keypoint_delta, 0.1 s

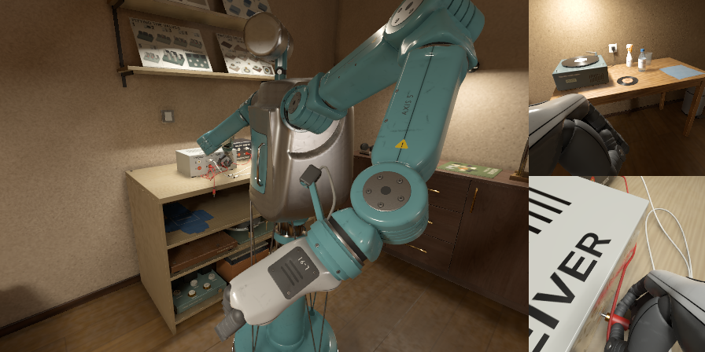R -260 414 1548, -61 79 1, 66 50 56, 0, tips 14 36 105, 19 56 108, 6 45 62. L -35 252 260, -42 81 41, 69 0 72, 0, tips 21 -44 80, 18 -48 125, 6 -44 75. Base. Camera 1276, 0 29 96, 100 -1 0

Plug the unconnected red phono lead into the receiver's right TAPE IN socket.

R492500507499500500499500500t505515493i502484490 L499499502499500499499500499t500500500i500499500m500500500
